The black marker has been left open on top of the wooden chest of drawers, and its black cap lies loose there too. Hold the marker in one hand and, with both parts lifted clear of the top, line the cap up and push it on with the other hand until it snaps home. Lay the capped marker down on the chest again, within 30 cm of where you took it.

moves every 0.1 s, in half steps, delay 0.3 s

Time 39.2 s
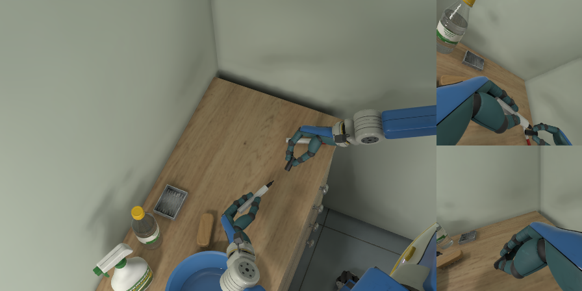C561 R526828423439558446445518582006t515535624i524556626m506557625e649773420 L498817390559508580573451452006t515465624i523445626m506444625e530793267

R495480477466510514500
R493480475466510514500
R491480475468510514500
R487482472468510514500
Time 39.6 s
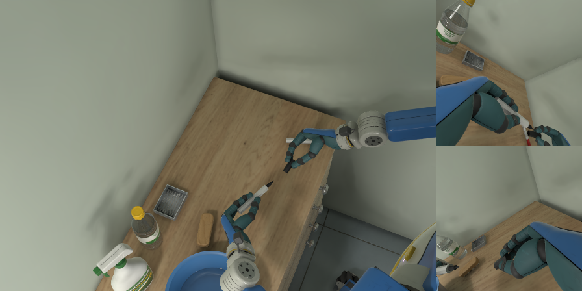C561 R525824420430540440449531580006t515535624i524556626m506557625e651774419 L498817390559508580573451452006t515465624i523445626m506444625e530793267

R483482474473508511500 Lt502479492i498514494m500508497
R481482476481506508500
R486484482489504505500
R495492489
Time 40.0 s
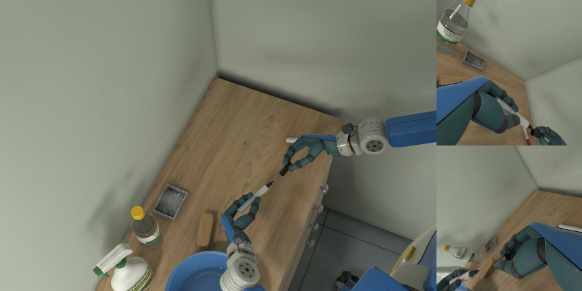C561 R523819414422515439451546574006t515535624i524556626m506557625e650775418 L498817390559508580573451452006t515465624i523445626m506444625e530793267

hold
Rt504516494
hold
R499496494
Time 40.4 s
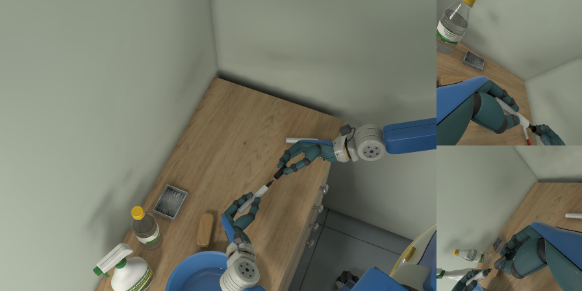C561 R520817411421509440451550572006t515535624i524556626m506557625e649778415 L498817390559508580573451452005t514465624i524447626m506444626e530793267

R495494487500502500500
R496492483500504500500
R498492486500504500500
R499494490500504500500
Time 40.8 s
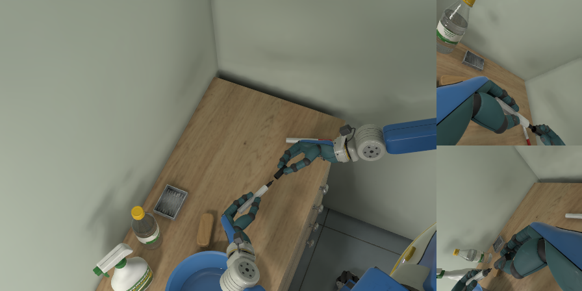C561 R520817411421509440451549572006t515535624i524556626m506557625e649778415 L498817390559508580573451452005t514465624i524447626m506444626e530793267

R497496494500504500500 Lt504479492
R495498493
R493496491
R491498489
